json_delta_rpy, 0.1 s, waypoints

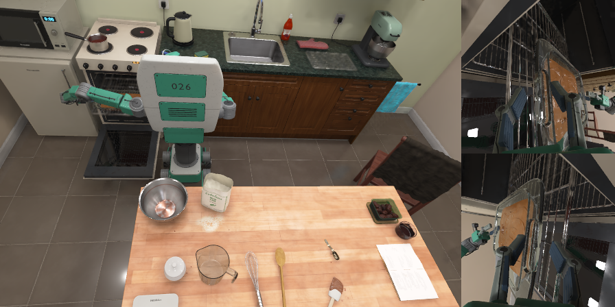R 434 322 614, 33 79 -52, -8 -52 -85, 42. L 432 728 616, 59 -66 -46, 13 -49 86, 42. Base. Camera -1291 -66 2059, 62 -14 -77, -8 -99 11

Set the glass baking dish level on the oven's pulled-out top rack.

{"right": {"position": {"x": -5.4, "y": -12.6, "z": 4.5}, "rotation": {"roll": -0.1, "pitch": 0.0, "yaw": -0.4}}, "left": {"position": {"x": -9.3, "y": 10.7, "z": 5.3}, "rotation": {"roll": 0.1, "pitch": -0.2, "yaw": 0.9}}, "base": {"forward": 0.0, "left": 0.3, "turn_left": 0.0}}
